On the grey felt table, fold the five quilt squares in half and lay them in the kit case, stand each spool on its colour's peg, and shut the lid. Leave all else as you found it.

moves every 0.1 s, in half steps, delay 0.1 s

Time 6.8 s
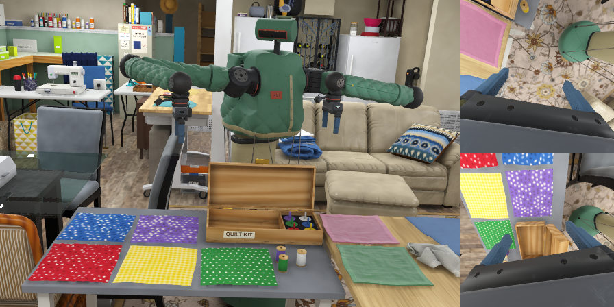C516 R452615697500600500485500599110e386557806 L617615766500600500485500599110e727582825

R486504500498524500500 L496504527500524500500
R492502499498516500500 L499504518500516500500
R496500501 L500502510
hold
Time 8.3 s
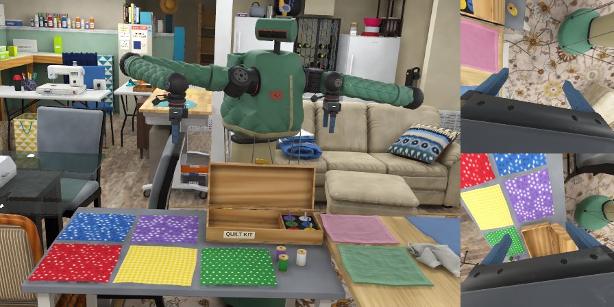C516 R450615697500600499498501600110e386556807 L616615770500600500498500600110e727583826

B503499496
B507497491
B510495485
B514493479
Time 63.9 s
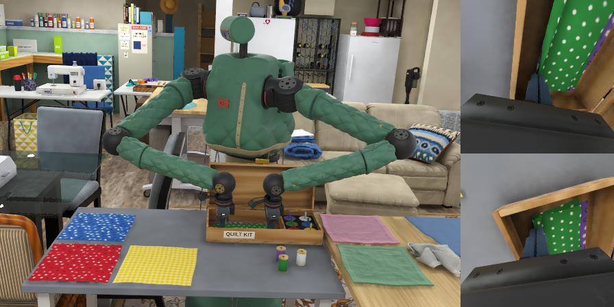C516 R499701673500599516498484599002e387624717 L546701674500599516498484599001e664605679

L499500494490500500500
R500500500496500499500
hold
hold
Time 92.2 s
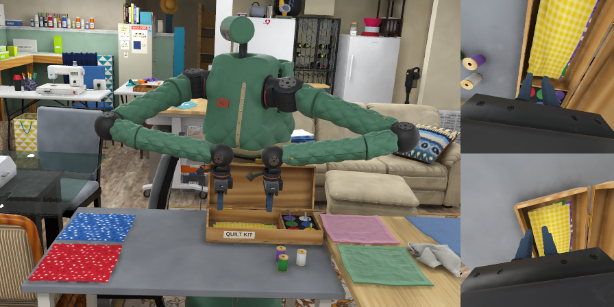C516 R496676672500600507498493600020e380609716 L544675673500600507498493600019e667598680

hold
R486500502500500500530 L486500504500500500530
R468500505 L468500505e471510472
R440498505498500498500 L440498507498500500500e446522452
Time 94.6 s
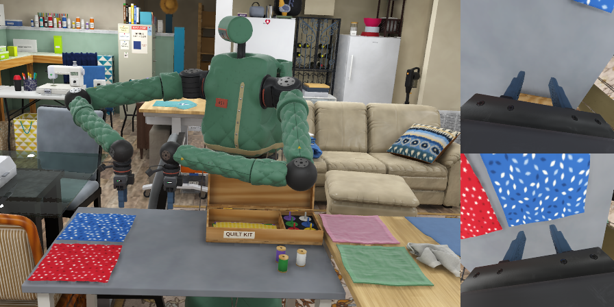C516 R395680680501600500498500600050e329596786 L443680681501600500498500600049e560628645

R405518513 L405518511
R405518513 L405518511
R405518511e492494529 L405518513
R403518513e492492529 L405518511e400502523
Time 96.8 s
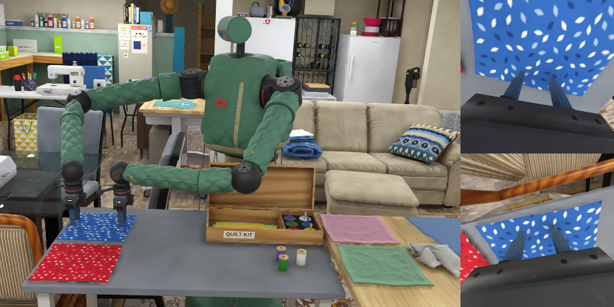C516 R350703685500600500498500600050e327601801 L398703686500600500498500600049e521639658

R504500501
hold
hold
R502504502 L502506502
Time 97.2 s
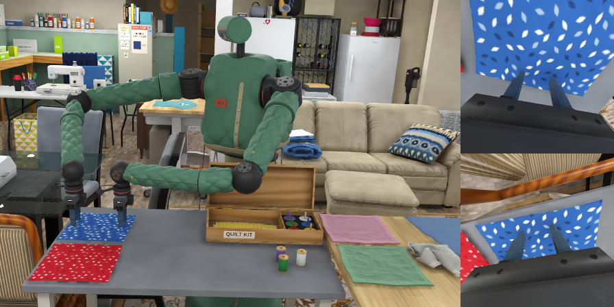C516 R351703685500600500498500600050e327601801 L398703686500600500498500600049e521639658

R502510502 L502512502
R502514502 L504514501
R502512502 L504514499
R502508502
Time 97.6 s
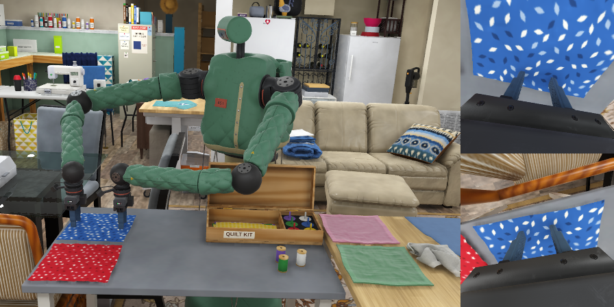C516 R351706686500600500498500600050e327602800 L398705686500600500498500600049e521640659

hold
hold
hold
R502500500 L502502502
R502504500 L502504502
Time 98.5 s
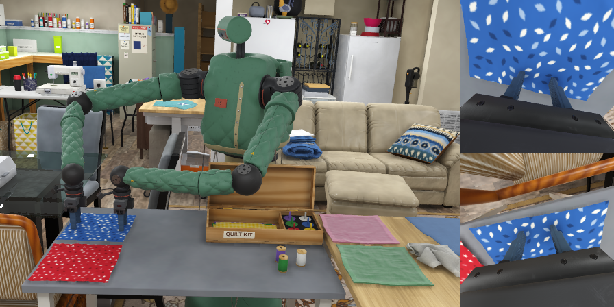C516 R351708686500600500498500600050e327603800 L398708686500600500498500600049e521641659

R502508502 L502508502
R502510502
hold
hold
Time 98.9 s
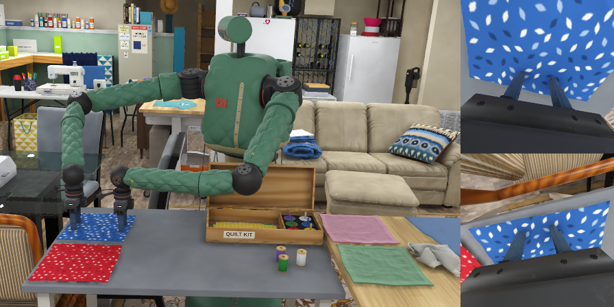C516 R351708686500600500498500600050e327603799 L398708686500600500498500600049e521641660

R502508502
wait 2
R502508502500500500493 L502508502500500500493
hold
L502506502
R502506502
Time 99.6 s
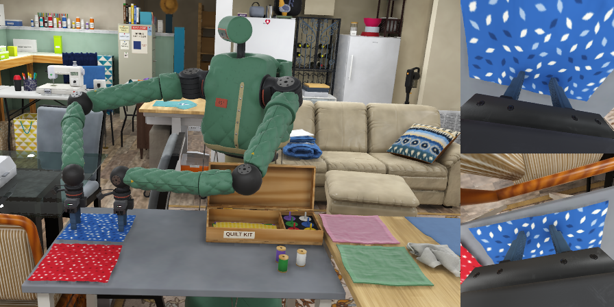C516 R351708685500600500498500600044e327603799 L398708686500600500498500600043e521641660

R502506502500502500494 L502506502500500500494
hold
R503506504500500500500
hold
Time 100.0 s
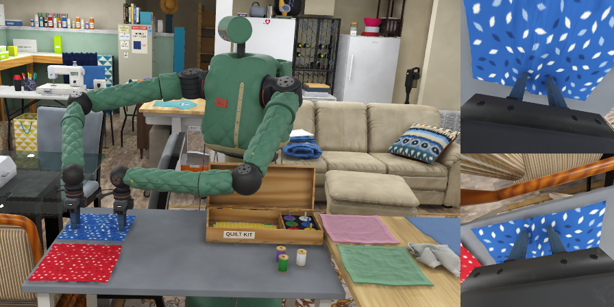C516 R351708685500600500498500600038e327603799 L398708686500600500498500600038e521641660

R502506502500500500494 L502506502500500502494
hold
R502508502
L502508502
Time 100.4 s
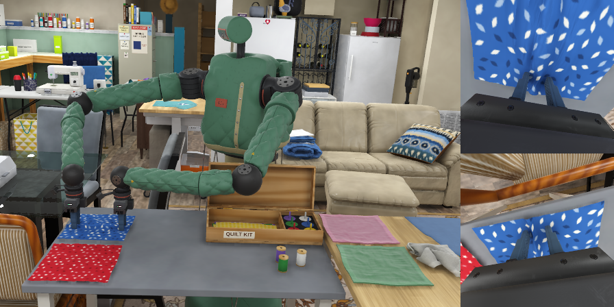C516 R351708685500600500498500600033e327603799 L398708686500600500498500600032e521641660

R502506502500500500494 L502508502500500500494
hold
L504506501
R503508504
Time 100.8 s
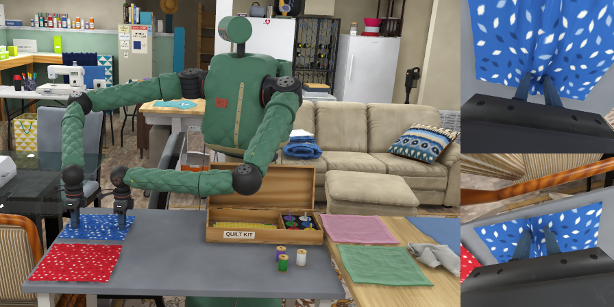C516 R351708685500600500498500600027e327603799 L398708686500600500498500600026e521641660

R503508504500500500494 L502506502500500500494
hold
R502506502 L502508502
hold
R502508502500500500494 L504508501500500500494
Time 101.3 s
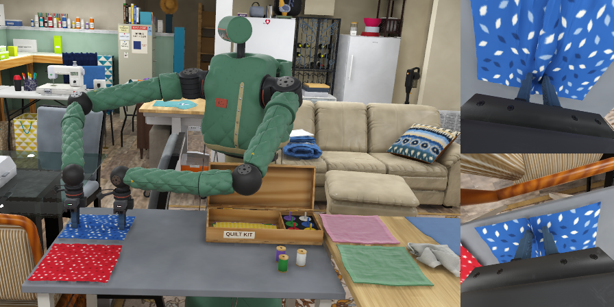C516 R351708685500600500498500600022e327603799 L398708686500600500498500600021e521641660

L504506501
hold
hold
R502506502500500500492 L504508501500500500492
R502506502500500500492 L504508501500500500492
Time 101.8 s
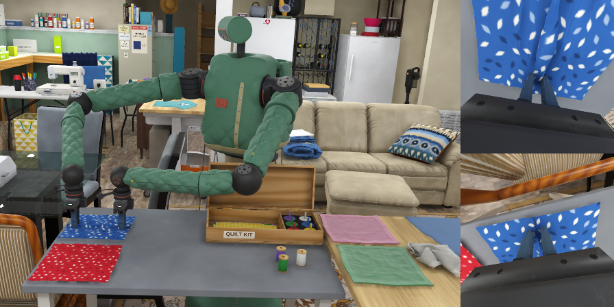C516 R351708685500600500498500600008e327603799 L398708686500600500498500600007e521641660

R501506504500500500495
R501508504 L504508501500500500495
L504506501
hold
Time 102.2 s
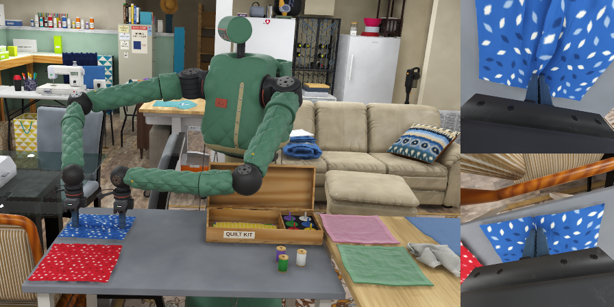C516 R351708685500600500498500600002e327603799 L398708686500600500498500600001e521641660

L504508501
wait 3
R501498504 L504500501
R501488504 L504490501
R503468504 L502470502
R504450501 L502450502
R504440501 L504440501
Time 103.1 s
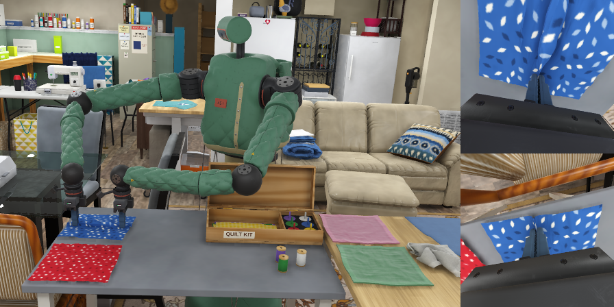C516 R350704686500600500498500600002e326601801 L398704686500600500498500600001e522639658

R504440501 L504440499
R502440502 L502442500
R502440500 L500442502
R502442500 L500440502e484468490
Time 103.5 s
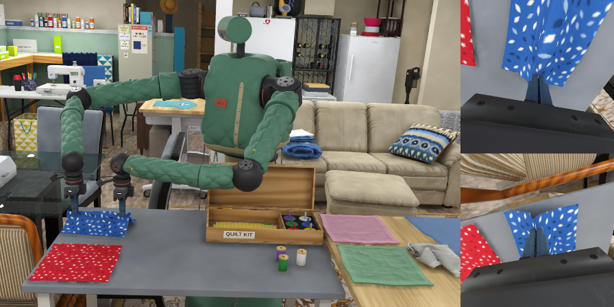C516 R351691686500600500498500600002e325596804 L398691686500600500498500600001e521634656

R502440500 L502438500e484466490
R504438501500500502500 L502440502e485468492
R502440502 L502442502e485472494
R502442502 L502442502e483472495
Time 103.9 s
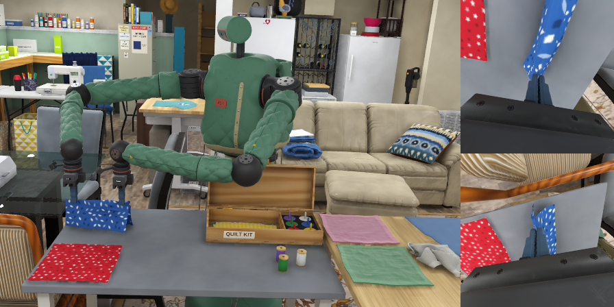C516 R351678686500600500498500600002e325592806 L398678686500600500498500600001e520628653

R504442501 L502440500
R506442501 L504440501500498498500
R508444501e500480488 L509446503
R518452501502500500500e501482482 L520454501502500500500
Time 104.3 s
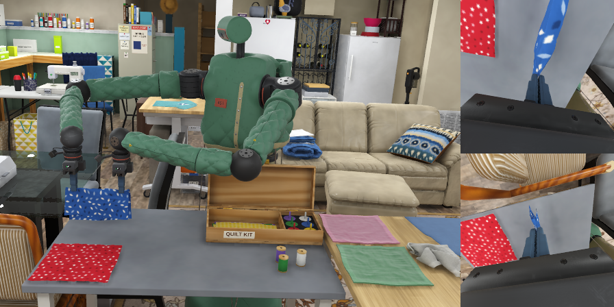C516 R351666686500600500498500600002e324587807 L398666686501600500497500600001e519622651

R533462501504500499500e502488475 L532462499
R551478500506500501500e503496469 L551478500506500501500
R565486500506500501500e506498459 L565486500506500499500
R575494501506500501500 L573496503508500499500
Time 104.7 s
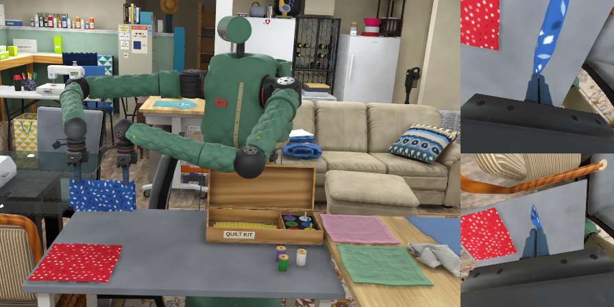C516 R358659685499600503498497600002e324585803 L405659685500600503497497600001e528621648

R579498502508500499500 L580498504508500499500
R581500502508500499500 L581500502508500501500
R581500502508500501500 L581500502508500501500
R583502501508500501500 L582502504508500499500
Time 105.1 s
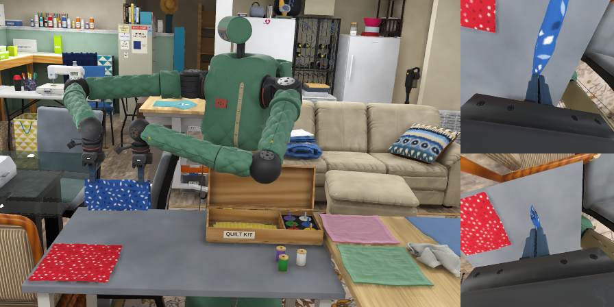C516 R374659685500600508498492600002e326586795 L421658686500600508498492600001e543625645

R579500502506500501500 L580500504508500499500e568504492
R581500502506500499500 L582500504508500499500e571502491
R581500502508500499500 L581500502508500501500
R583502501508500499500e520502434 L583502503508500501500
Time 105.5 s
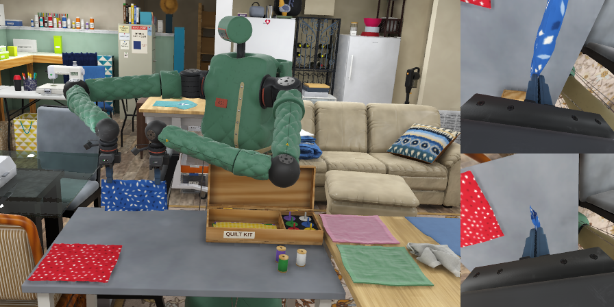C516 R390659686499599513498487599002e328587785 L438658686500599513497487599001e559626644

R583500501508500501500 L581498502508500501500
R581498502508500501500 L581500502508500499500
R583502503508500501500 L582502504508500499500
R579500502506500499500 L580500504508500499500
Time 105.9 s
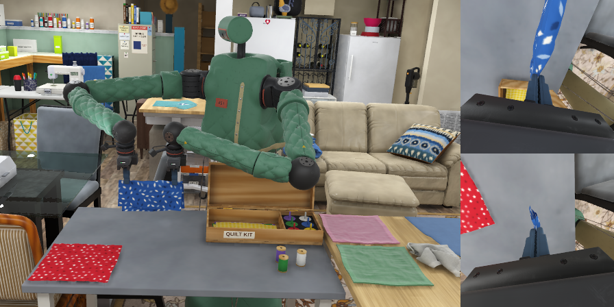C516 R407658686499598519498481598002e332588773 L454658686500598518497482598001e576627644

R581500502508500499500 L582498504508500499500
R579500502508500501500 L580500504506500501500
R582502504508500501500 L580502506506500501500
R582502506e533506438 L582502506506500499500
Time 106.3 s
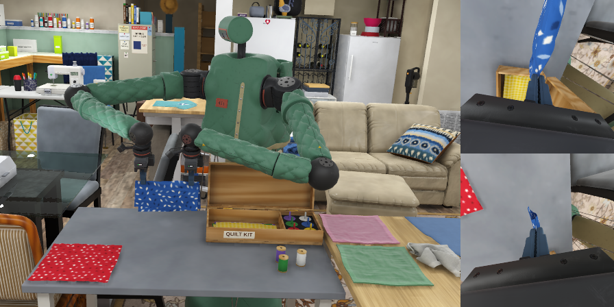C516 R424658686499597524498476597002e338590761 L471658687499597523497477597001e594627647

R580500510504500499500e532502443 L580500508506500499500
R579500512504500499500 L579502512506500499500
R579502512506500499500 L579502514
R579502512 L579502512504500499500
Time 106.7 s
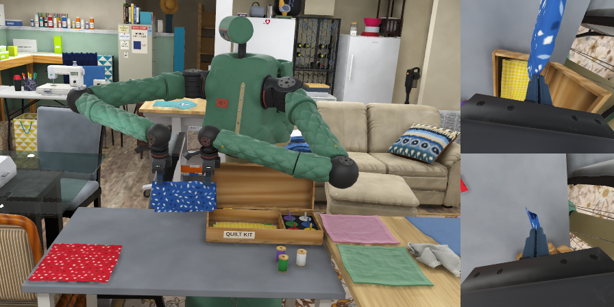C516 R440658687499596527498473596002e345591750 L487658688500596527497473596001e612625651

R577502513504502499500 L577502513506500499500
R577504513504502499500 L577502513506500499500
R577504513504500499500 L577502513504500499500
R577504513504500499500 L577502514504500499500e582464532
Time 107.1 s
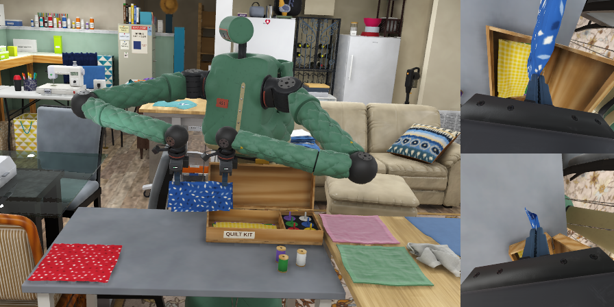C516 R457659689499595530499470595002e353594739 L504658690499595530497470595001e630621658

R577502514504500499500 L577500514504500499500e580464536
R577502514506500499500 L575500513504500499500e581468540
R577502514 L577502514506500499500e580466544
R575502511504500499500 L575502515
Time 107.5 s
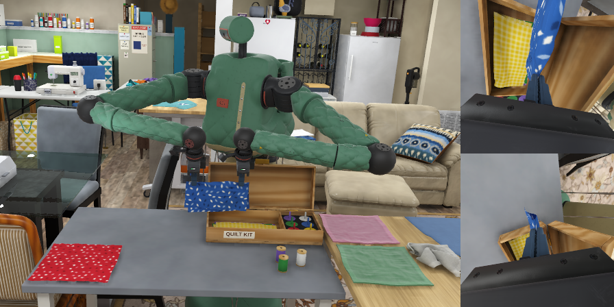C516 R473659692499594533498467594002e363597728 L520658693499595533497467594001e647614667

R577502513504500499500 L577502513504500499500
R575502513504500501500 L575502513504500501500
R573504515504500499500 L573504513506500499500
R563510517504500499500 L563508517
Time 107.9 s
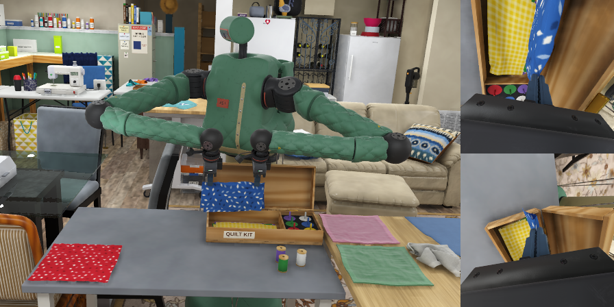C516 R489659693499593536498464593002e374600718 L536658695499593536497464593001e664604678

R547518517e542510471 L547516519504502499500
R529526518502500500500 L529526520
R515532520 L517532520
R505536521 L505536521
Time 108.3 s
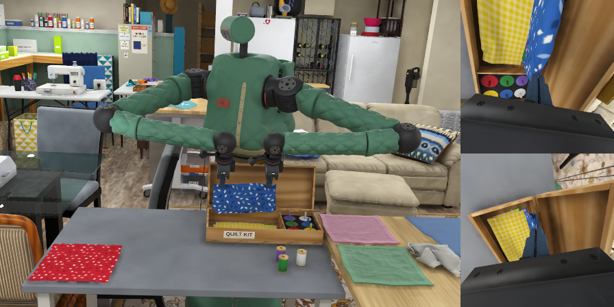C516 R498663697499592538498462592002e380603715 L545662698499592538498462592001e670600685

R501536522 L501536520
R501530518 L499530518
R500520512 L500520512
hold
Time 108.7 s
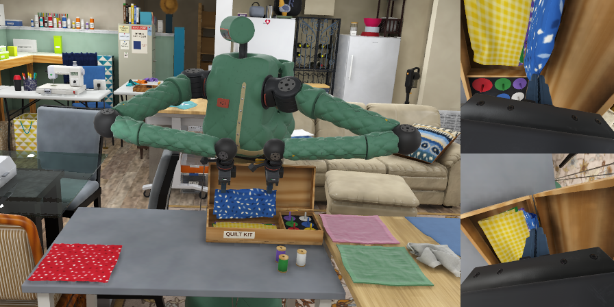C516 R499670700499592538498462592002e380606716 L546669702499592538498462592001e670602685

hold
hold
hold
hold
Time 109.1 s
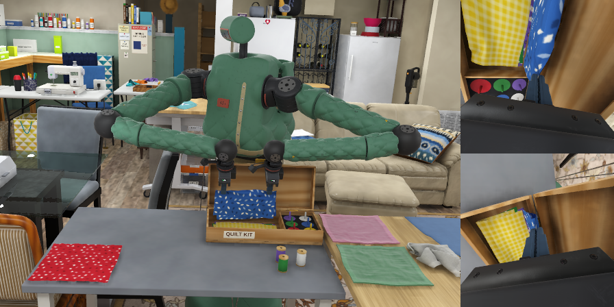C516 R499670700499592538498462592002e380607716 L546669702499593538498462592001e670602685

hold
R497502505 L497502505
L495502505
R497502505
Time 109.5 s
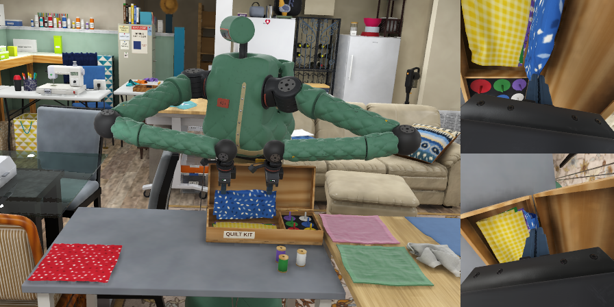C516 R499670701499592538498462592002e379607716 L546669702499593538498462592001e670603685

hold
hold
hold
R500504500 L500504500
R500506498 L500508498
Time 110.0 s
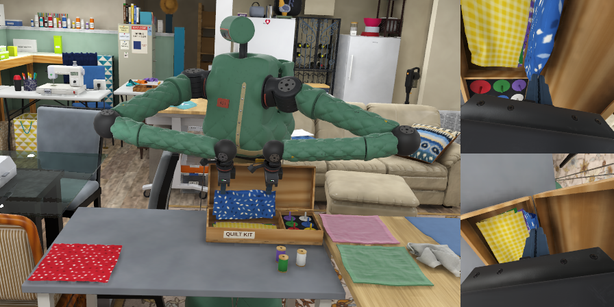C516 R498671701499592538498462592002e379607716 L545670702499593538498462593001e670603685

R499510494 L499514494
R499514492498500500500 L499520492
R499520492 L500524490498500500500
R499522492 L500526490
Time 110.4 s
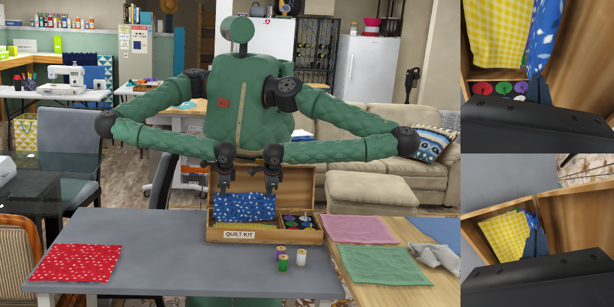C516 R498673699499593537498462593002e380608716 L546673700499593538498462593001e670604685

R501524492 L501526492
R501526492 L499526492
R498524490 L498524490
R498524486498500498500 L500522488498498500500
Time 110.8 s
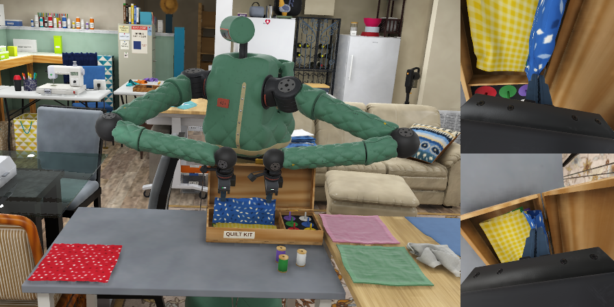C516 R499678696499593538498462593002e381610716 L546678697499593537498463593001e669606685

R500522484 L500522484
R500520484496500501500 L499520482496500501500
R499520482496500501500 L499520482
R499520482 L502520484496500499500
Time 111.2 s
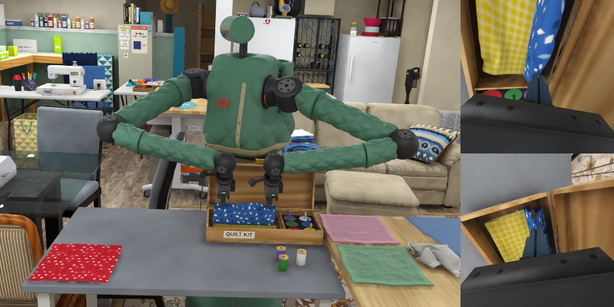C516 R499682692499593536498464593002e382612716 L546682693499593536498464593001e669607685

R499522482496500499500 L499520482
R499520482 L499520482496500501500
R500520484496500501500 L499520482496500501500
R500520484496500501500 L500520484
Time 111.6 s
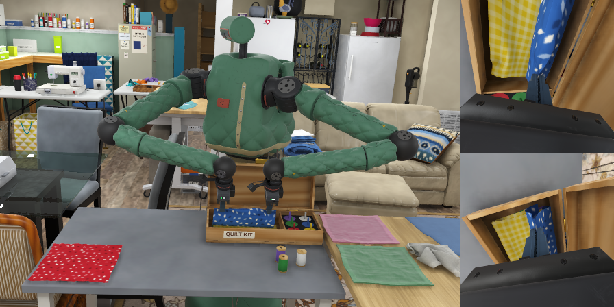C516 R499686688499594534498466594002e384614715 L546687689499594533498467594001e668608685

R501520482494500501500 L499520482496500499500
R501520480494500499500 L499520482494500499500
R501520480494500499500 L501520480492500499500
R499520480494500499500 L501520480492500501500
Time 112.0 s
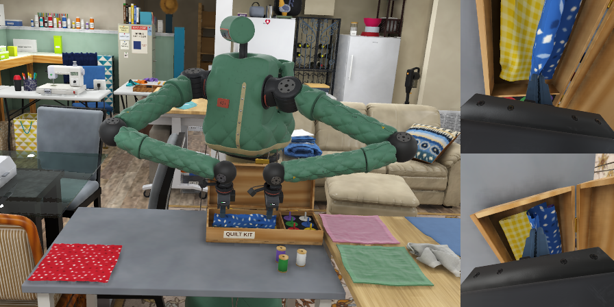C516 R499691683499595530498470595002e385615715 L546691685499595530497470595001e667609684

R499518480492500499500 L501518480492500501500
R499518480492500499500 L499518480492500499500e493500491
R499516478490500500500 L499516478490500500500
R501516478488500500500 L499516478488500500500
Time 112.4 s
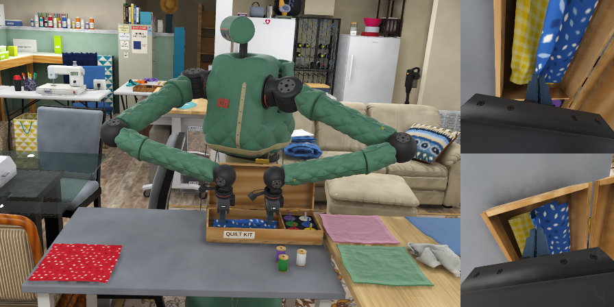C516 R499694679500597525498475597002e386616714 L546694680499597524498476597001e667610683

R501514478486500500500 L501514478488500500500
R501514480488500500500 L501514478488500500500
R500510484490500500500 L502510484490500500500
R498508490 L500506490494500499500
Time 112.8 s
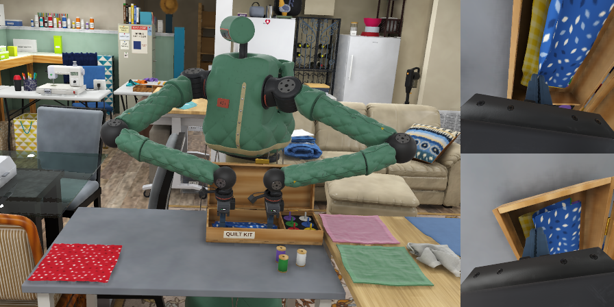C516 R499697674500599516498484599002e386616714 L546697675499599517498483599001e667610683

hold
R498502500 L498502500
hold
hold
R500500502498500500518 L499500504500500500518
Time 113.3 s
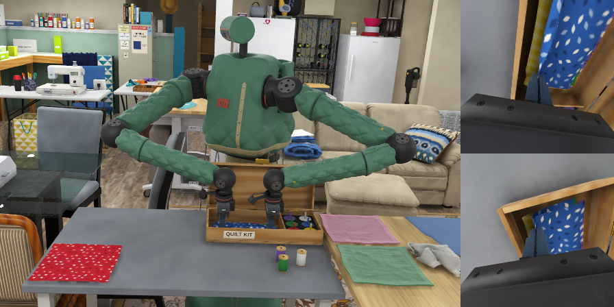C516 R499697673500599516498484599002e386616714 L546697674500599516497484599001e666610683

hold
R500500502500500500500
hold
hold
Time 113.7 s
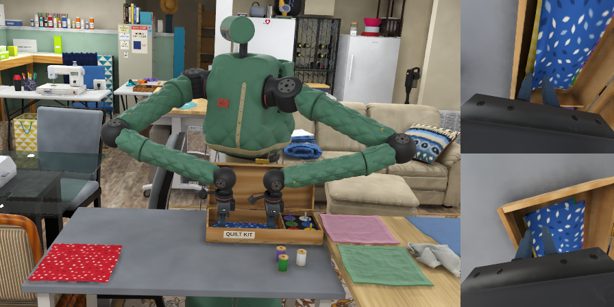C516 R499697673500599516498484599020e387616714 L546697674499599516497484599019e666610683

hold
R499494504 L500494502
R499486504 L500486502
R499474504 L500474502
